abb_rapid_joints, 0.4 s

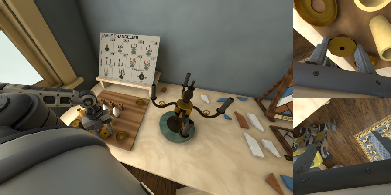R joints 24 116 14 109 129 -115 26, 250 -390 441, 0 0 -100, 0 -100 0, 110. L joints 89 111 -126 132 -100 63 85, 167 357 35, -11 -23 -97, 90 -43 -1, 50. Torso joints 472. Base. Head 36 44. Camera 106 49 510, 58 43 -69, 59 -80 0
T_ROB_R: MoveAbsJ [23.7,115.5,14.1,109.4,129.0,-115.2,26.3], vmax, fine, tool0;
T_ROB_R: g_MoveTo 110.0;
T_ROB_L: MoveAbsJ [88.5,110.7,-126.1,131.9,-100.1,63.3,85.0], vmax, fine, tool0;
T_ROB_L: g_MoveTo 50.3;
Set_torso [472.4];
Set_base [0.0,0.0,0.0];
Set_head [36.5,43.6];

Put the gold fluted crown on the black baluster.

T_ROB_L: MoveAbsJ [90.0,109.5,-119.1,136.1,-96.1,69.9,89.7], vmax, fine, tool0;
T_ROB_L: g_MoveTo 40.3;
